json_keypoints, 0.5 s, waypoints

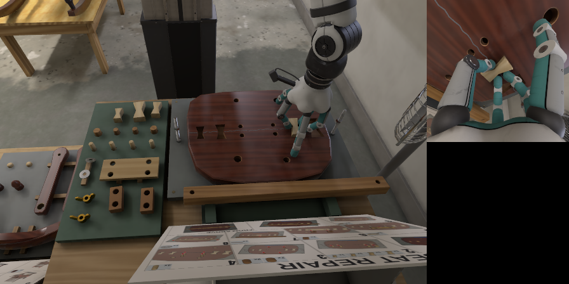R 501 325 904, -2 -4 -100, 0 100 -4, 23, tips 0 -22 146, 89 -29 145, 11 15 145, -10 15 145, -89 -29 145. Base. Camera 958 70 1435, -61 4 -79, 6 100 1
{"arm": {"points": [503.4, 329.5, 1024.0, 500.7, 303.4, 904.9, 500.7, 346.3, 903.3], "thumb": [0.0, -21.5, 145.8], "index": [89.5, -28.7, 145.2], "middle": [11.4, 15.4, 145.4], "ring": [-10.3, 14.5, 145.3], "little": [-89.5, -28.7, 145.2]}, "base": [0.0, 0.0, 0.000]}

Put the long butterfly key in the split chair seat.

{"arm": {"points": [501.0, 322.6, 1056.2, 498.4, 295.2, 937.2, 498.4, 340.8, 935.4], "thumb": [0.0, -21.9, 145.8], "index": [100.5, -32.7, 138.7], "middle": [12.1, 16.1, 145.6], "ring": [-12.1, 15.9, 146.3], "little": [-100.5, -32.7, 138.8]}}
